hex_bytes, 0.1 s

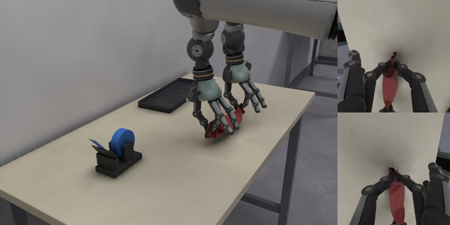R 233 442 1102, 12 99 -8, 80 -15 -58, 0, tips 0 -7 145, 23 82 144, 0 10 148, -23 78 145. L 114 443 942, 13 99 -9, -80 15 58, 0, tips 0 8 146, 23 -84 143, 0 -10 149, -23 -77 145. Base. Camera 510, -1 39 92, 100 2 0

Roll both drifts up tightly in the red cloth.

80285E817800800800FFF8008008008008008008008008008008008008087A3819800800800FFF800800800800800800800800800800800800800800800
